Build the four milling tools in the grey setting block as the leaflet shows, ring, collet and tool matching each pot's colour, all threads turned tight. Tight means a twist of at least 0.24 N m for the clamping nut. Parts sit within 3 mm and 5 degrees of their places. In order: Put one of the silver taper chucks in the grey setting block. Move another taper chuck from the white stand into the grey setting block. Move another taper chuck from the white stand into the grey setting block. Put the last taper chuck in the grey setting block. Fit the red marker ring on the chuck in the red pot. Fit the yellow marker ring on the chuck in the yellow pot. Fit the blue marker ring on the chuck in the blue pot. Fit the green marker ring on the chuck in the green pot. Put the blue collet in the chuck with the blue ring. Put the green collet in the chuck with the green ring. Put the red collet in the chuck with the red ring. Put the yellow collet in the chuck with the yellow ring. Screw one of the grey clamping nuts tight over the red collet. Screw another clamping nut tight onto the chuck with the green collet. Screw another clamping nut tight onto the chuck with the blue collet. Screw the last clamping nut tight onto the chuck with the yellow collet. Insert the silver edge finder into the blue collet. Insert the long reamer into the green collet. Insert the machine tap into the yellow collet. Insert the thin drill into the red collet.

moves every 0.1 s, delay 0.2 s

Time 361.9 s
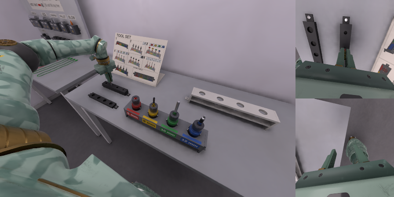C546 R614569231500600500492500400055e622539164 L437599384500600500562500579005e402533321 E528546

L508464490500502500500
L517465480499504500500e497484494
L524469472499505500500
L528474467499505500500
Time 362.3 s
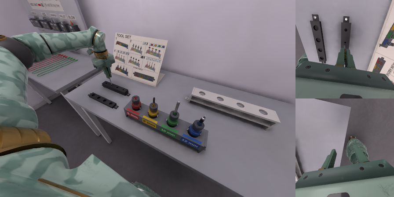C546 R614568231500600500492500400055e622539164 L438588382500600501563499578005e401529319 E528546

L530477464499505500500
L530479463499505500500
L530481463499506500500
L531481463500506499500
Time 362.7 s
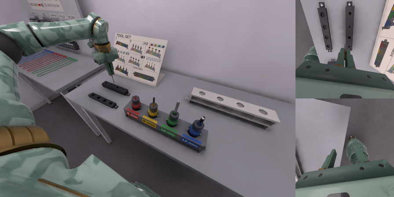C546 R614568231500600500492500400055e622539164 L450576369499600501568500573005e399524317 E528546

L532482463500505499500
L531483462499505500500
L531485462499505500500
L532486462499505500500
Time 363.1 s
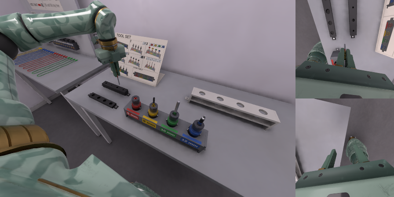C546 R614568231500600500492500400055e622539164 L461569356500600501573499568005e400521317 E528546

L532486462499506500500e517484505
L530488464499505499500
L527491467499504499500
L520496475499503500500
